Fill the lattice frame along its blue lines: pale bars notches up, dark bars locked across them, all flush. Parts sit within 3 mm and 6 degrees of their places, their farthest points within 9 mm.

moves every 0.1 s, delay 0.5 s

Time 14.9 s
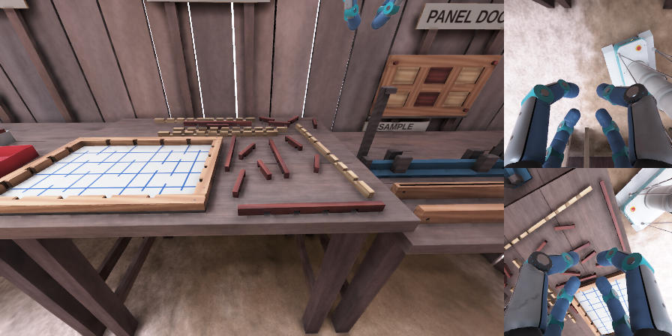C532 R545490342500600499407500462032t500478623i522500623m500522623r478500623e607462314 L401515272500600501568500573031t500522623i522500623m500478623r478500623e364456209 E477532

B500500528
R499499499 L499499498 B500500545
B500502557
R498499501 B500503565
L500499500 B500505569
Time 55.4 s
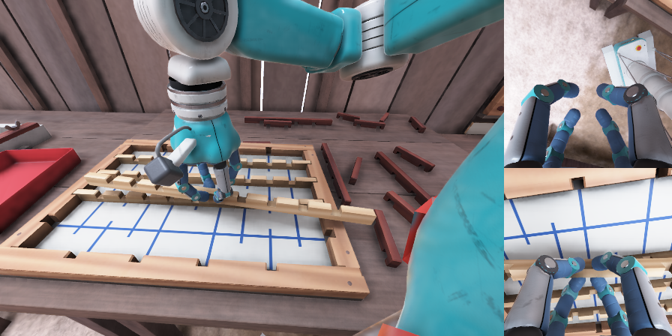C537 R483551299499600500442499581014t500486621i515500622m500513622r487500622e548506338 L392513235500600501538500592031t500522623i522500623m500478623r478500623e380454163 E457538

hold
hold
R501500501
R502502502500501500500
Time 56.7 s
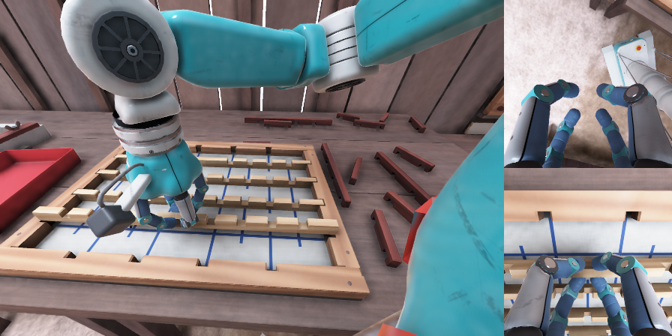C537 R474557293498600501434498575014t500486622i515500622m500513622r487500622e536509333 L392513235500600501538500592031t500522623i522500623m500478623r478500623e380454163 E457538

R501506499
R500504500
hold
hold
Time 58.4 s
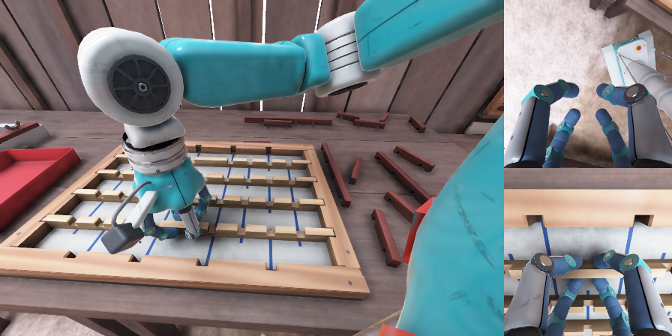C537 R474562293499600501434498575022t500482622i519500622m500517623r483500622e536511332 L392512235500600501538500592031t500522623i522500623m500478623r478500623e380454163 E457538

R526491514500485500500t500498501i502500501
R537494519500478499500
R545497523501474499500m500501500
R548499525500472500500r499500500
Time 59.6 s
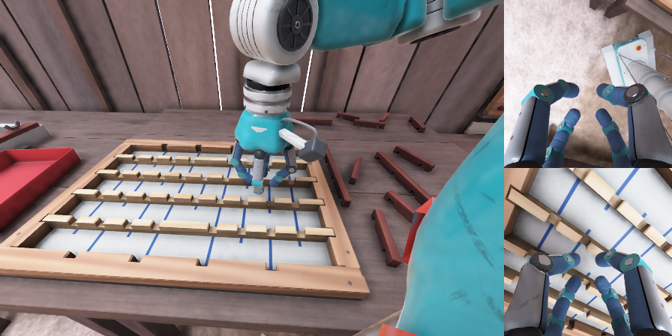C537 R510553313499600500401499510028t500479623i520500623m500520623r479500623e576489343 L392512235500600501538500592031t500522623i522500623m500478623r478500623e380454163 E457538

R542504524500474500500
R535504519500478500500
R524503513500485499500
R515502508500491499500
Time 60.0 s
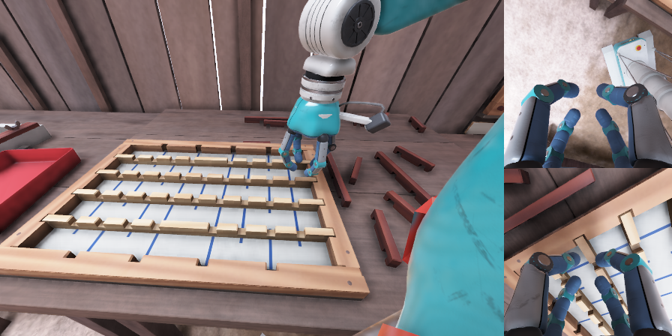C537 R531554324499600500405500467028t500479623i520500623m500520623r479500623e597472337 L392512235500600501538500592031t500522623i522500623m500478623r478500623e380454163 E457538

R507500504500495500500
hold
hold
hold
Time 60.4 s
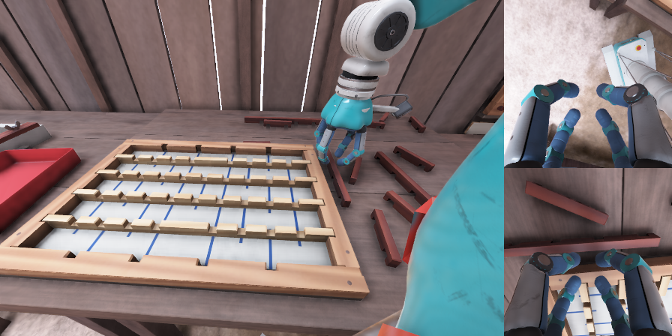C537 R545556332500600500419500441028t500479623i520500623m500520623r479500623e606463331 L392512235500600501538500592031t500522623i522500623m500478623r478500623e380454163 E457538

hold
hold
R499499499
hold
hold
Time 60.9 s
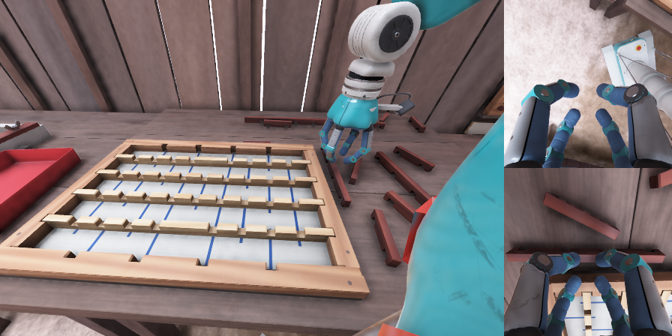C537 R548556334500600500423500436028t500479623i520500623m500520623r479500623e607461330 L392512235500600501538500592031t500522623i522500623m500478623r478500623e380454163 E457538

hold
R502500501500501500500
R503503502
R503507502
R502511501
R501512500
R501511500t500504500i496500500m500497500r504500500
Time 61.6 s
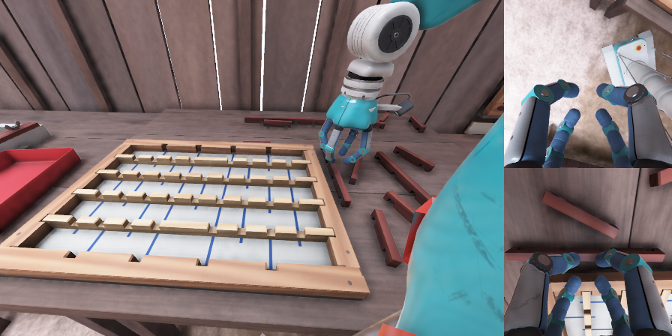C537 R547557334500600500423500436028t500479623i520500623m500520623r479500623e607461330 L392512235500600501538500592031t500522623i522500623m500478623r478500623e380454163 E457538

R501508500i495500500m500496500r505500500
R500504499t500505500i495500500r505500500
R500501499t500505500i495500500m500496500r505500500
Ri499500500m500496500r501500500
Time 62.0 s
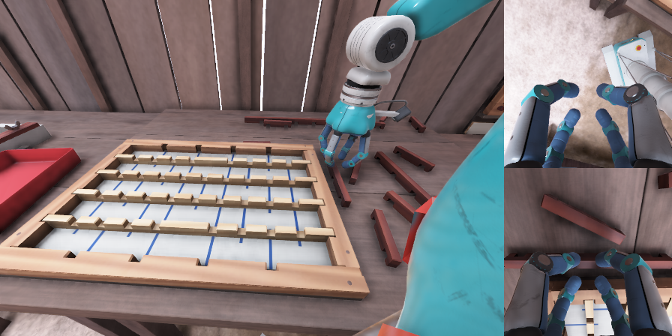C537 R548561335500600499422500437028t500479623i520500623m500520623r479500623e607464331 L392512235500600501538500592031t500522623i522500623m500478623r478500623e380454163 E457538

Rt500504498i492500496m500493497r508500496
Rt500514492i478500487m500479488r522500487
R501499500t500522485i468500476m500469477r533500476
R501494500t500523484i467500474m500468475r534500474
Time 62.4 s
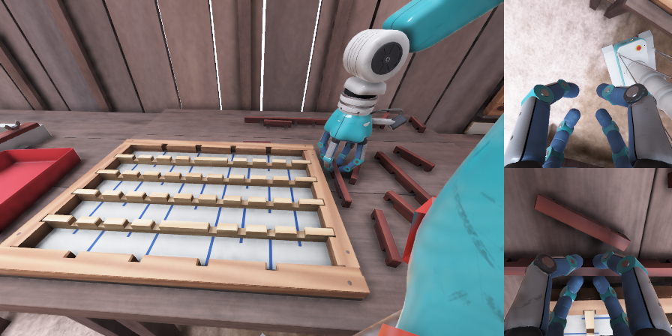C537 R548564335500600500422500437021t500483623i517500623m500517623r483500623e606465331 L392512235500600501538500592031t500522623i522500623m500478623r478500623e380454163 E457538

R500488499r533500474
R500481499501500500500
R499476499
R493475499
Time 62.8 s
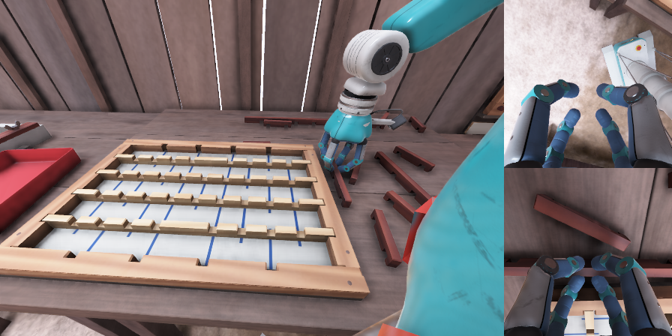C537 R548564335500600500422500437016t500486622i514500622m500515622r486500622e606466331 L392512235500600501538500592031t500522623i522500623m500478623r478500623e380454163 E457538

R485478496
R472483491500499500500
R462490484500498500500e476521519
R457497475500498500500
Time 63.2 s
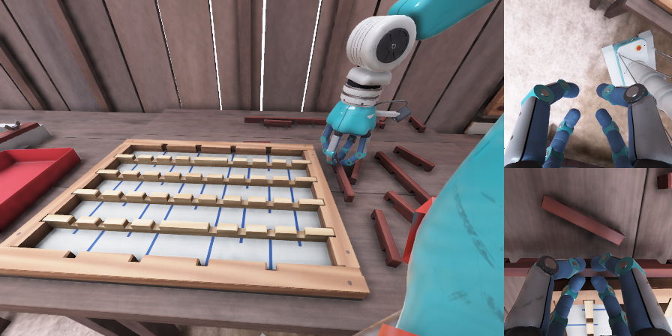C537 R548558335500600500422500437014t500487622i514500622m500514622r486500622e607463330 L392512235500600501538500592031t500522623i522500623m500478623r478500623e380454163 E457538

R459502467500498500500
R468505465500498500500
R477505468
R486504475499499500500
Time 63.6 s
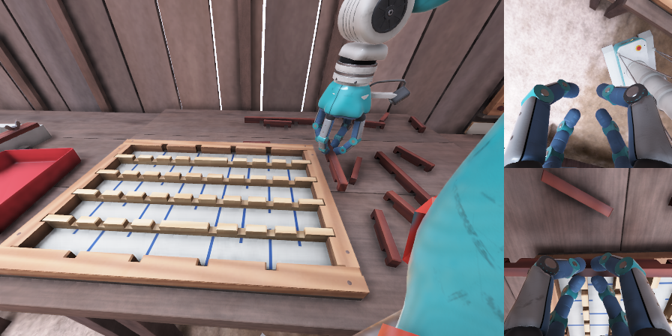C537 R539550332500600501423500436014t500487622i514500622m500514622r486500622e605461331 L392512235500600501538500592031t500522623i522500623m500478623r478500623e380454163 E457538

R493503484
R498501492
hold
hold
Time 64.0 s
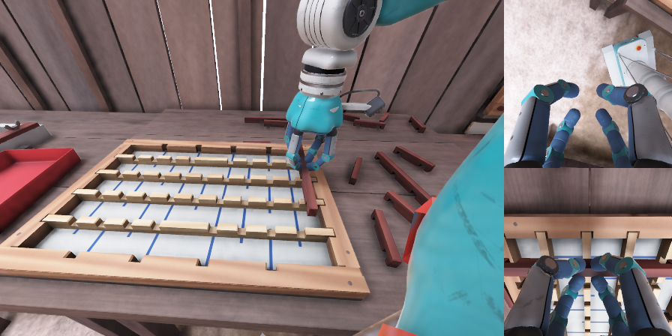C537 R523552317500600501425501434014t500487622i514500622m500514622r486500622e589478341 L392513235500600501538500592031t500522623i522500623m500478623r478500623e380454163 E457538

hold
R500500502500499501500
R499502504
R500505503499499501500
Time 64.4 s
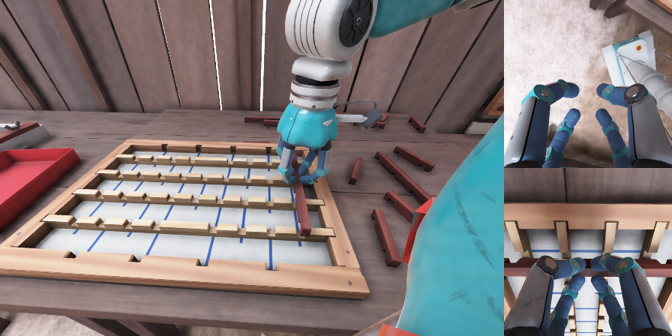C537 R521553313500600500425500434014t500487622i514500622m500514622r486500622e585481342 L392513235500600501538500592031t500522623i522500623m500478623r478500623e380454163 E457538

R500508501
R501510500t500521486i468501474m500468474r533501474
R500511499
R500510499
R501509500
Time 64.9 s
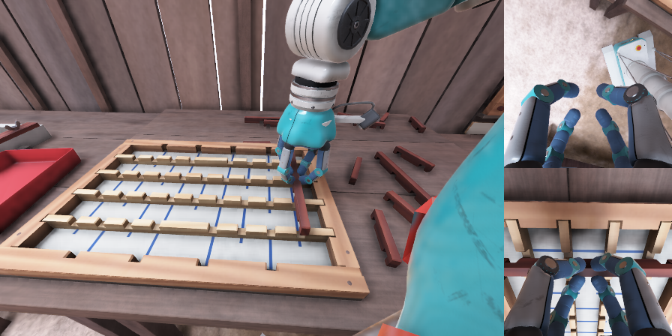C537 R521554314499600500426499433014t500487622i514500622m500514622r486500622e586481342 L392513235500600501538500592031t500522623i522500623m500478623r478500623e380454163 E457538

R501510500
R501511500
R500507500
Rt500522485m500469476
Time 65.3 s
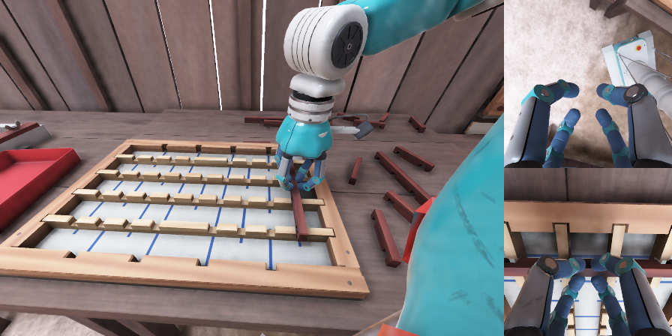C537 R520559314499600499426498432014t500487622i514500622m500514622r486500622e586484341 L392513235500600501538500592031t500522623i522500623m500478623r478500623e380454163 E457538

hold
hold
R500503500t500517489i474500482m500475483r526500482
R500500500t500506497i490500495m500491495r510500495
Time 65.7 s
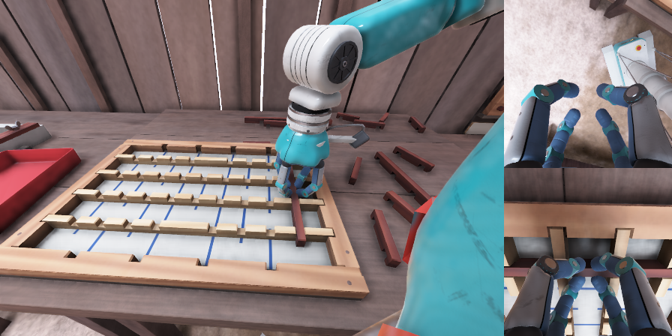C537 R521562314499600499426498432014t500487622i514500622m500514622r486500622e586486341 L392513235500600501538500592031t500522623i522500623m500478623r478500623e380454163 E457538

Rt500499500i501500500m500501500r499500500
Rt500498500i502500500m500502500r498500500
Rt500497500i503500500m500503500r497500500
hold
R500499500i502500500m500502500r498500500
R500496500t500499500
R501492500
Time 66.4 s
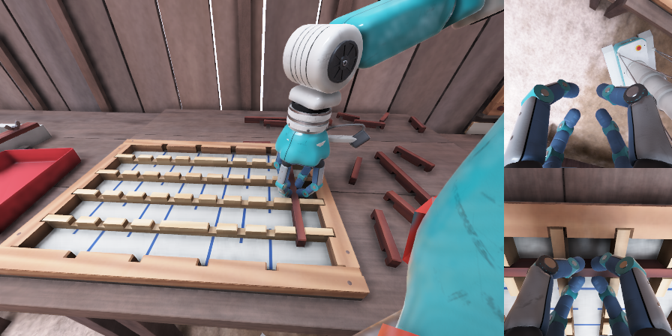C537 R521562314499600499426498433018t500485622i515500622m500516622r485500622e586486341 L392513235500600501538500592031t500522623i522500623m500478623r478500623e380454163 E457538

R501486500
R501481500t500498500i503500500m500502500r497500500
R504483503500497500500t500497501i504500501m500503501r496500501
R508489508500492500500t500496501m500503501
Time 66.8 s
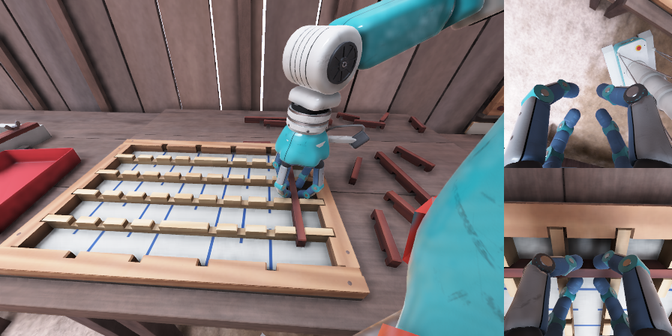C537 R521562314499600499426498433023t500482622i518500622m500518622r482500622e585486341 L392513235500600501538500592031t500522623i522500623m500478623r478500623e380454163 E457538

R516493515501485500500i503500501
R524495521501479500500
R530497524500475500500m500501500r499500500
R534498524500472500500
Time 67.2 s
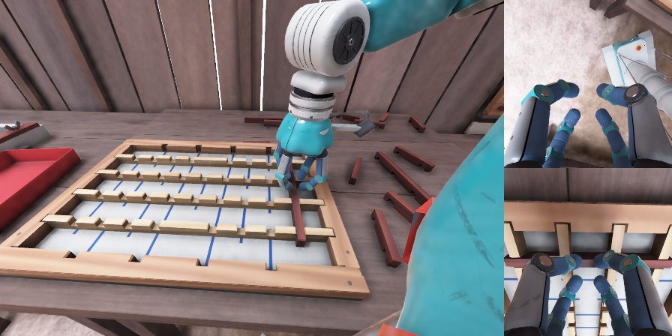C537 R521556314499600499427499432025t500481622i519500622m500519622r481500622e586483341 L392513235500600501538500592031t500522623i522500623m500478623r478500623e380454163 E457538

R537499521501471500500
R539499518501471500500
R540501514500472499500
R540503511500472499500
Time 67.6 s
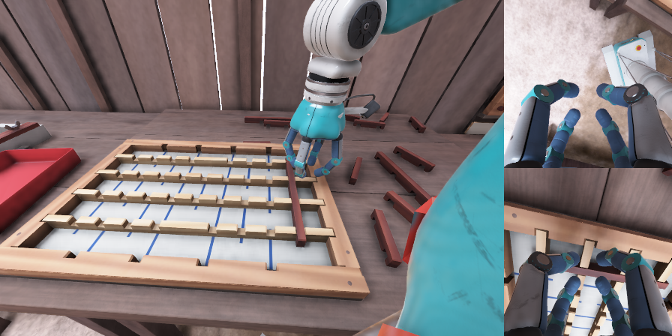C537 R529554322499600499445499416030t500478623i522500623m500521623r478500623e593475339 L392513235500600501538500592031t500522623i522500623m500478623r478500623e380454163 E457538

R537504507501475500500
R531504504501479500500
R522503502500485500500
R513502501500491500500
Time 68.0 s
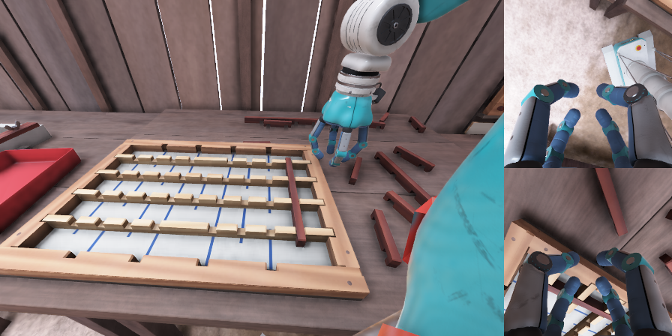C537 R547554331500600499489499401031t500478623i522500623m500522623r478500623e607459330 L392513235500600501538500592031t500522623i522500623m500478623r478500623e380454163 E457538

R506501500
hold
hold
hold
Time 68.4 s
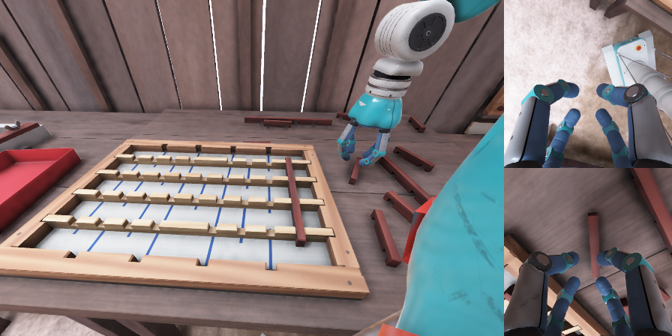C537 R559556333500600500518500402031t500478623i522500623m500522623r478500623e611453325 L392513235500600501538500592031t500522623i522500623m500478623r478500623e380454163 E457538

R500499501
R500500502
R500505502
R500511501
R501513500
R501511500t500504500i496500500m500497500r504500500
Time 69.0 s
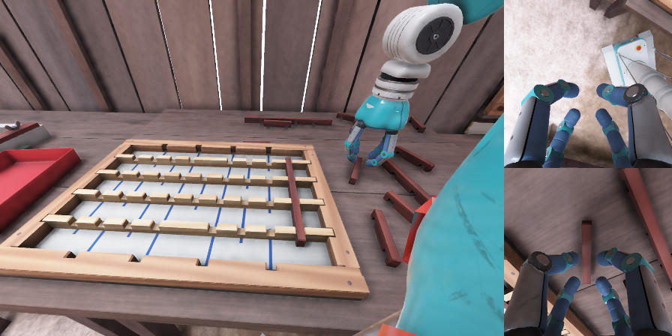C537 R561557334500600500523500403031t500478623i522500623m500522623r478500623e612451323 L392513235500600501538500592031t500522623i522500623m500478623r478500623e380454163 E457538

R500507499i495500500m500496500r505500500
R500504500t500505500i495500500m500496500r505500500
Rt500505500i494500500m500496500r505500500
Rt500505500i494500500m500496500r505500500
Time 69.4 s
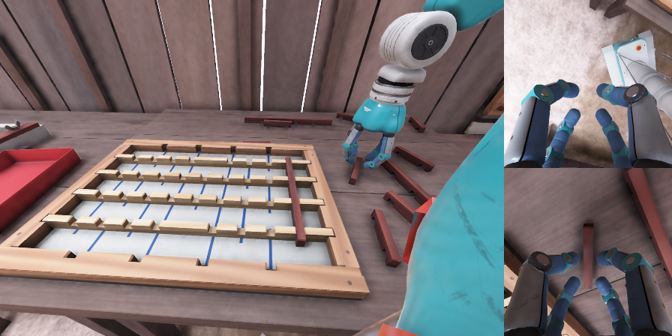C537 R561560334500600500523500403031t500478623i522500623m500522623r478500623e611454325 L392513235500600501538500592031t500522623i522500623m500478623r478500623e380454163 E457538

Rt500503500i497500500m500496500r505500500
Rt500501500i498500499m500499500r502500500
Rt500510495i484500491m500486493r515500492
R501494499t500520488i471500480m500473482r527500481
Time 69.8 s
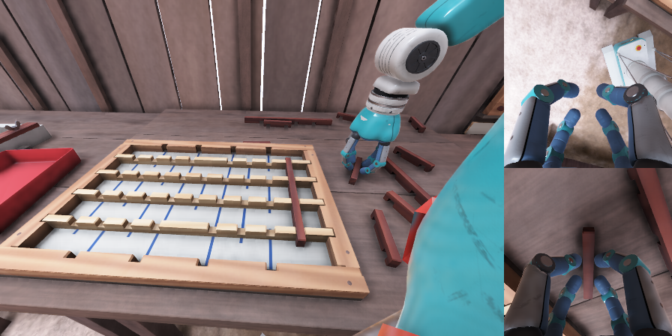C537 R561564335500600500522500403023t500482623i518500623m500519623r482500623e611457326 L392513235500600501538500592031t500522623i522500623m500478623r478500623e380454163 E457538

R501489499t500526481i464500471m500466473r535500471
R500481499t500524483i466500473m500468475r533500474
R499476499
R492477497500498500500
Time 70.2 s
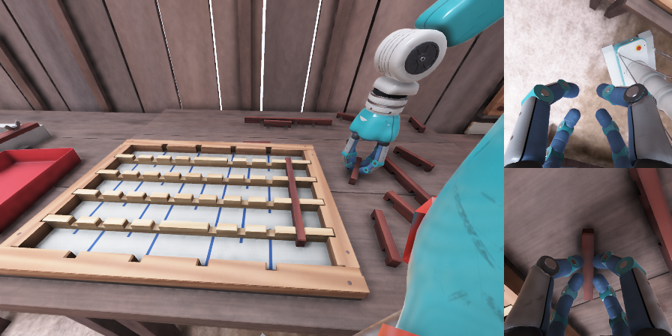C537 R561564335500600500522500403018t500485623i516500624m500516623r485500624e611456326 L392513235500600501538500592031t500522623i522500623m500478623r478500623e380454163 E457538

R483481493500495500500r533500474
R469486488500491500500
R456491483500488500500
R447496479500485500500e474536530
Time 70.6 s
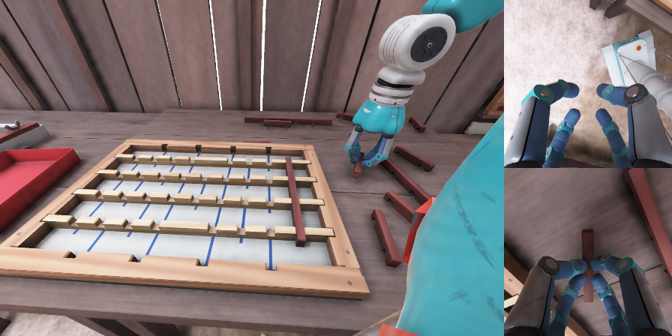C537 R561558334500600500523500403013t500489621i514500623m500515622r487500622e611453325 L392513235500600501538500592031t500522623i522500623m500478623r478500623e380454163 E457538

R443499478500484500500e461541534
R440501477500483500500e451546533
R442504477500484500500e446545528
R449505479500486500500
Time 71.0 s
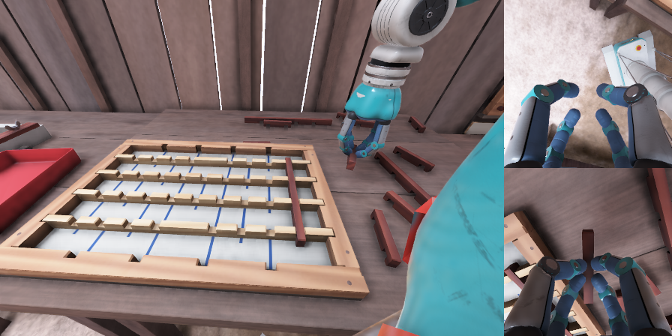C537 R549551330500600500534500406013t500489621i514500623m500515622r487500622e609455328 L392513235500600501538500592031t500522623i522500623m500478623r478500623e380454163 E457538

R458504483500488500500
R471503488500492500500
R483502492500495500500
R493501496
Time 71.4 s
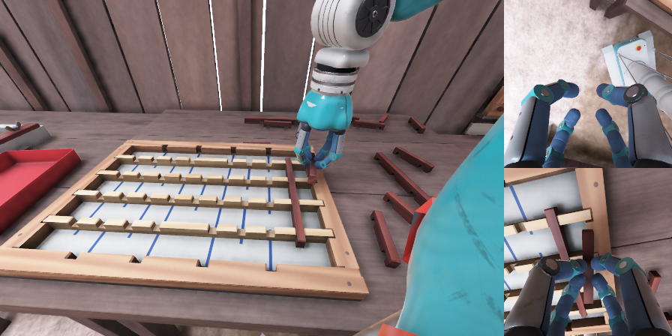C537 R527552321500600500553500415013t500489621i514500623m500515622r487500622e595469338 L392513235500600501538500592031t500522623i522500623m500478623r478500623e380454163 E457538

R498500499500499501500
hold
hold
hold
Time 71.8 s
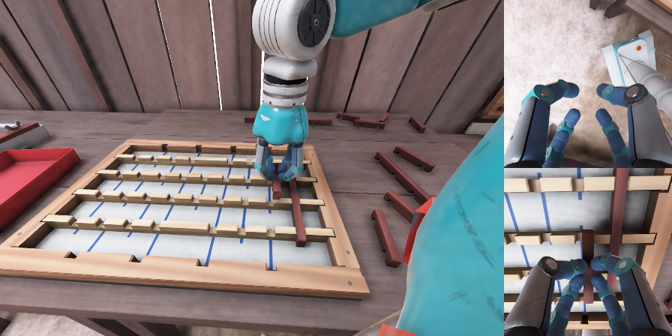C537 R511553315500600500566500425013t500489621i514500623m500515622r487500622e576482345 L392513235500600501538500592031t500522623i522500623m500478623r478500623e380454163 E457538

hold
hold
R502498499
hold
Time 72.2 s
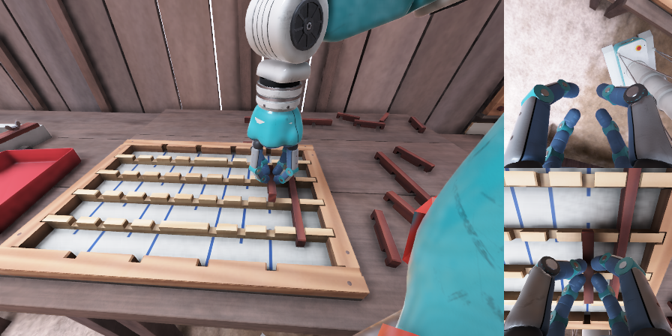C537 R509554314500600500567500426013t500489621i514500623m500515622r487500622e574483345 L392513235500600501538500592031t500522623i522500623m500478623r478500623e380454163 E457538

R501499500
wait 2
R499500499507501498500
R498502500513502496500
R498503500510502497500
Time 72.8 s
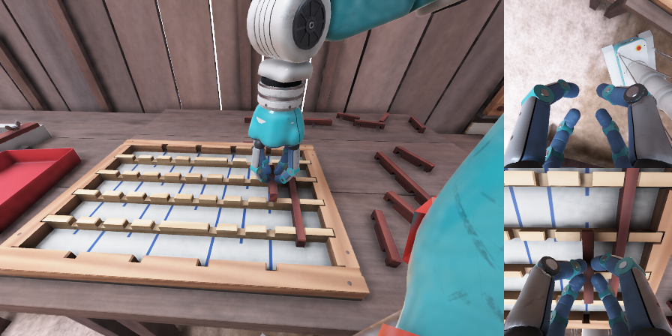C537 R510554314500600500567500426013t500489621i514500623m500515622r487500622e574483345 L392513235500600501538500592031t500522623i522500623m500478623r478500623e380454163 E457538

R500503500
R501507499
R501510499
R500510500
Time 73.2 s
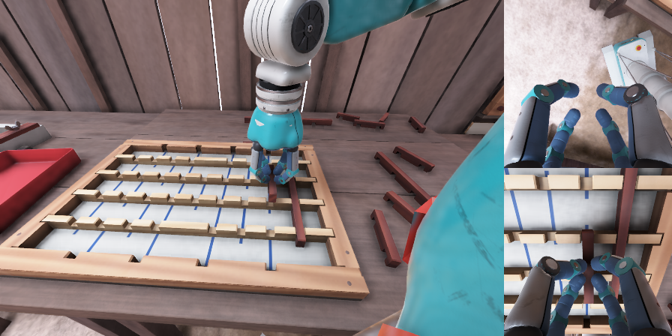C537 R509555315502600509566505425013t500489621i514500623m500515622r487500622e570485345 L392513235500600501538500592031t500522623i522500623m500478623r478500623e380454163 E457538

R501509500
R501511500
R501515500
hold
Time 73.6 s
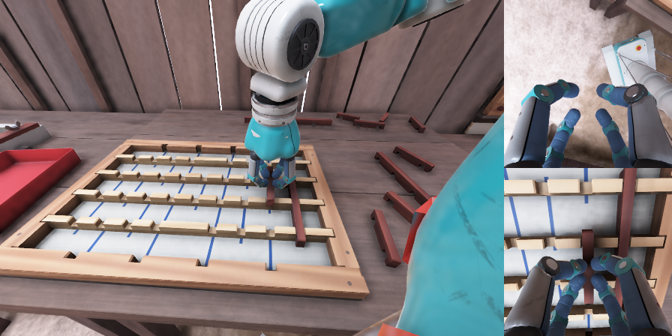C537 R509557315503599513565507425013t500489621i514500623m500515622r487500622e568487345 L392513235500600501538500592031t500522623i522500623m500478623r478500623e380454163 E457538

R501506500
hold
hold
R501503500t500520486r532500474
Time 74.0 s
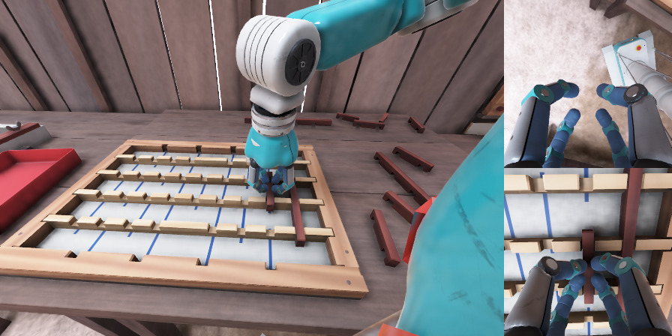C537 R509561315503599513565508425013t500489621i514500623m500515622r487500622e568489345 L392513235500600501538499592031t500522623i522500623m500478623r478500623e380454163 E457538

R501500500t500514491i474500482m500475484r525500483
Rt500501498i491500494m500492495r508500495
Rt500492502i505500500m500505500r494500500
Rt500490503i507500501m500507501r492500501
Rt500489503i509500501m500507501r492500501
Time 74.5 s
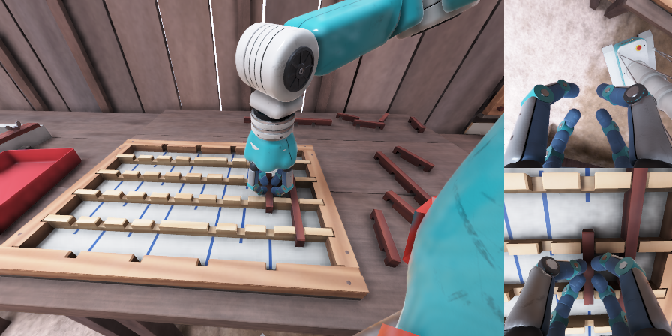C537 R509561315503599513565508425013t500489621i514500623m500515622r487500622e568490345 L392513235500600501538500592031t500522623i522500623m500478623r478500623e380454163 E457538

Rt500493502m500506502r494500501
R501498500t500497501i503500501m500502501r498500501
R500495500i500500501m500500501
R500492500i499500500m500499500
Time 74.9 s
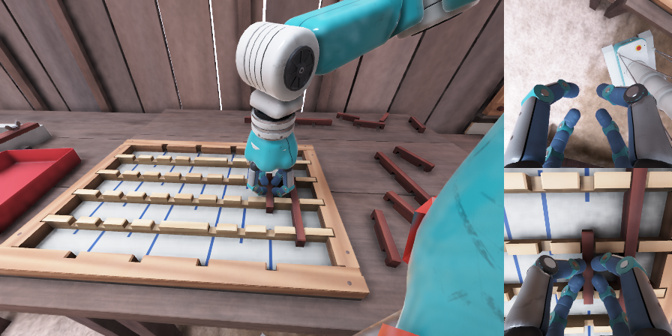C537 R509561315504599513565507425017t500486621i515500622m500516622r484500622e568490345 L392513235500600501538500592031t500522623i522500623m500478623r478500623e380454163 E457538

R500486500r501500500
R502482500t500499500i501500500m500501500r499500500
R507484504500504501500
R515490509500509501500r499500499
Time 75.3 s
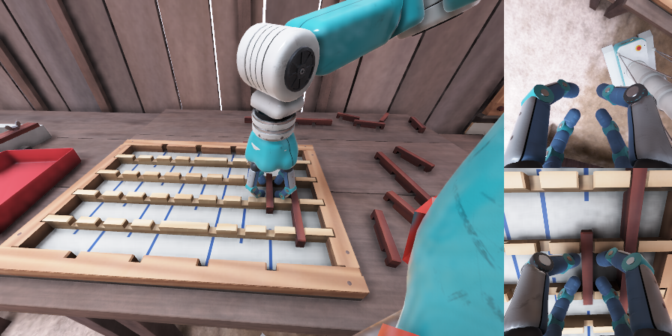C537 R509561315504599512565507425030t500479623i522500623m500522623r478500623e568490345 L392513235500600501538500592031t500522623i522500623m500478623r478500623e380454163 E457538

R528495515500517502500i501500500
R540497520500524502500
R550497523500529503500
R555498521499531503500
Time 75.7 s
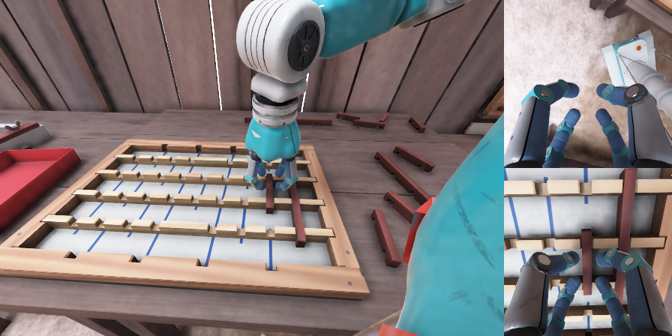C537 R510556315503599513565507424031t500477624i521500623m500522624r478500624e568487345 L392513235500600501538500592031t500522623i522500623m500478623r478500623e380454163 E457538

R558498517499532503500
R559499512499532503500
R560499507498532503500
R560499502498532503500
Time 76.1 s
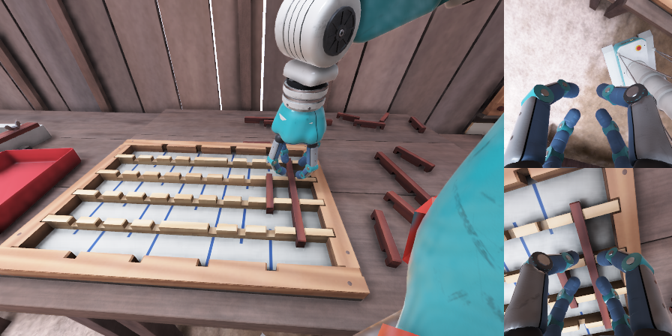C537 R523554322504599511541509409032t500477624i522500623m500523624r478500623e582480343 L392513235500600501538500592031t500522623i522500623m500478623r478500623e380454163 E457538

R560500496498532503500
R559502492497531503500
R552504490497527503500
R542504489498523502500
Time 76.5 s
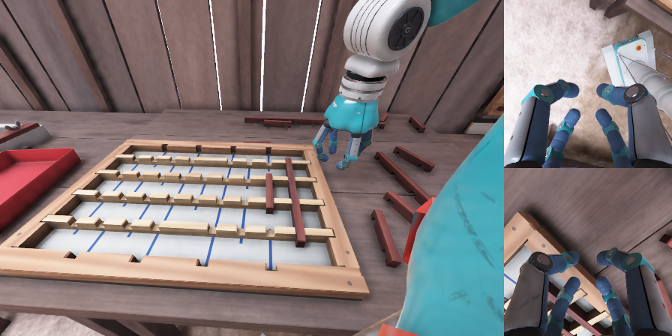C537 R551554329504600507488507401032t500477624i523500623m500523624r478500623e608458329 L392513235500600500538500592031t500522623i522500623m500478623r478500623e380454163 E457538

R529503491499516502500
R518502494499509501500
R508501497499504500500
hold
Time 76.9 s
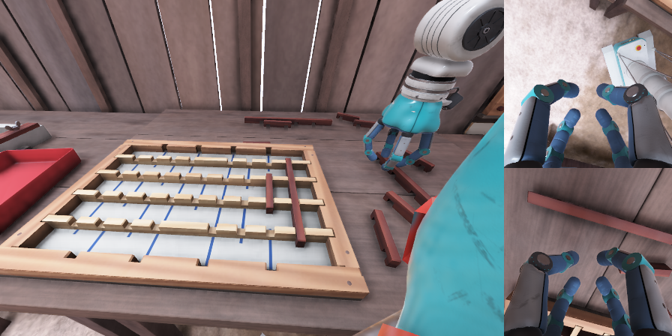C537 R573555327502600502450503414032t500477624i523500623m500523624r478500623e614444319 L392513235500600501538500592031t500522623i522500623m500478623r478500623e380454163 E457538

hold
hold
hold
hold
